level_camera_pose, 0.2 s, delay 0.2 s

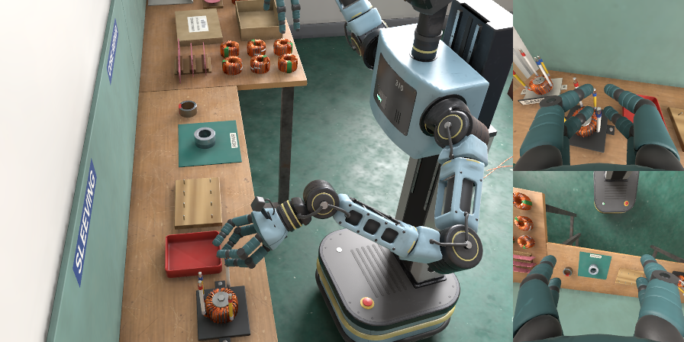R 59 625 1276, 0 100 0, 29 0 -96, 112, tips 19 -66 131, 19 66 131, -19 66 131, -19 -66 131. L -69 856 701, -87 42 -26, -29 -1 96, 14, tips 19 15 131, 19 -15 131, -19 -15 131, -19 15 131. Base. Camera 1817, 0 67 74, 100 1 0
R515656569500600500529500404112t500500500i500500500m500500500r500500500 L483714425413542474471499596014t500500500i500500500m500500500r500500500 B500500500

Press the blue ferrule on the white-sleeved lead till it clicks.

L482710427413542474471499596014r500501500
